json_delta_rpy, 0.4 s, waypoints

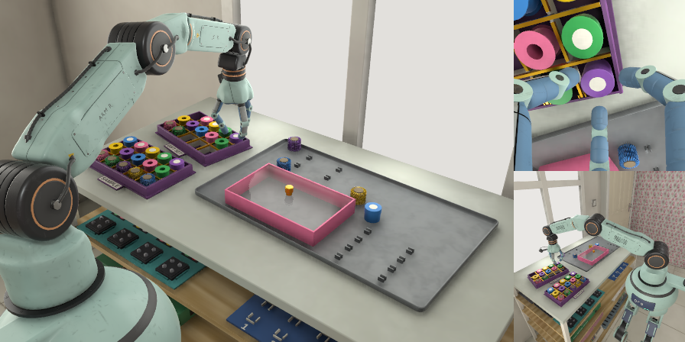R 144 -669 56, 0 0 -100, -81 -58 0, 44, tips 0 -30 147, 26 15 147, -26 15 147. Base. Camera -785 312 737, 56 -64 -52, -76 -65 -2

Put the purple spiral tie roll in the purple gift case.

{"arm": {"position": {"x": -131.4, "y": -85.0, "z": 5.2}, "rotation": {"roll": -11.5, "pitch": -1.7, "yaw": -4.7}, "thumb": {"thumb_x": 0.0, "thumb_y": -0.4, "thumb_z": 0.0}, "index": {"index_x": -0.5, "index_y": 0.4, "index_z": 0.1}, "middle": {"middle_x": 0.1, "middle_y": -0.2, "middle_z": 0.1}}, "base": {"forward": -0.2, "left": 0.0, "turn_left": 0.0}}
